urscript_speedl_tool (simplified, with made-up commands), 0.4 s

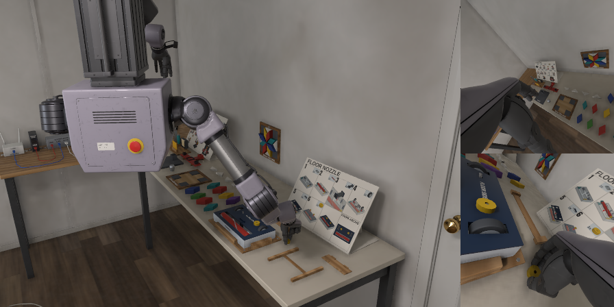R 223 952 1500, 0 100 2, 35 -2 94, 20, tips 15 27 124, 22 62 125, 5 62 125, -11 40 61, -27 38 56. L -297 299 1845, 0 100 0, -1 0 -100, 96, tips 15 12 123, 26 -105 124, 5 -106 125, -16 -106 122, -40 -102 103. Base. Camera 967, -1 35 94, 100 2 0

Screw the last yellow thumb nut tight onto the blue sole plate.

right: speedl(in_tool([0.018, 0.052, -0.081, 0.01, 0.01, -0.30]), a=5)
right: rq_move(240)
right: set_thumb([-0.002, -0.022, 0.008])
right: set_index([0.002, 0.013, 0.007])
right: set_middle([0.000, 0.012, 0.004])
right: set_ring([0.000, 0.003, -0.007])
right: set_little([0.000, 0.003, -0.004])
left: speedl(in_tool([0.000, 0.000, 0.000, 0.00, 0.00, 0.00]), a=5)
left: rq_move(0)
left: set_thumb([0.000, 0.000, 0.000])
left: set_index([0.000, 0.000, 0.000])
left: set_middle([0.000, 0.000, 0.000])
left: set_ring([0.000, 0.000, 0.000])
left: set_little([0.000, 0.000, 0.000])
set_base([0.000, 0.000, 0.000])
